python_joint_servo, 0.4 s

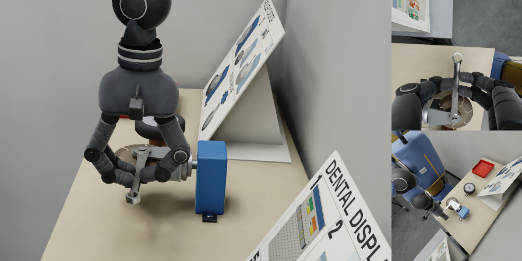R joints 143 41 -125 124 -71 34 -12, 599 -227 99, -3 1 -100, -100 3 3, 5, tips 0 -16 159, 15 12 161, -15 12 161. Torso joints 442. Base. Camera 655 -967 494, 4 92 -39, 100 -2 4
arm.servo_j([2.492, 0.717, -2.179, 2.166, -1.245, 0.599, -0.202])
arm.gripper.move(0.005)
arm.move_thumb(0.000, -0.016, 0.159)
arm.move_index(0.015, 0.012, 0.161)
arm.move_middle(-0.015, 0.012, 0.161)
torso.move(0.442)
base.move(0.000, 0.000, 0.000)

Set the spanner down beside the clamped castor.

arm.servo_j([2.519, 0.737, -2.181, 2.133, -1.290, 0.632, -0.184])
arm.gripper.move(0.000)
arm.move_thumb(0.000, -0.009, 0.155)
arm.move_index(0.015, 0.006, 0.158)
arm.move_middle(-0.015, 0.005, 0.158)
